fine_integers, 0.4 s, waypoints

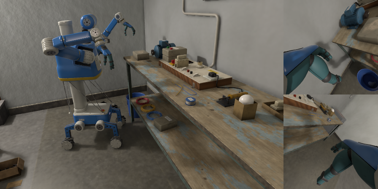R 319 -498 928, 0 0 -100, 57 -82 0, 96, tips 15 -12 123, 21 106 124, 4 106 125. L 402 478 997, 0 0 -100, -100 0 0, 68, tips 15 -5 124, 21 -89 125, 4 -89 126. Base. Camera 583 -1819 1298, -3 91 -41, 100 1 -5
31929,-49847,92823,29937,9461,24,9600,1502,-1202,12307,2121,10563,12425,404,10632,12533,40161,47780,99685,22204,-22139,1,6832,1530,-523,12417,2113,-8855,12535,419,-8854,12572,0,0,0

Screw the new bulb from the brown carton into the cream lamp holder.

31916,-49875,102526,29927,9459,31,9600,1500,-1198,12309,2123,10560,12426,403,10630,12534,40173,47733,109430,22205,-22140,5,6825,1552,-551,12419,2115,-8891,12539,422,-8836,12570,2,6,0
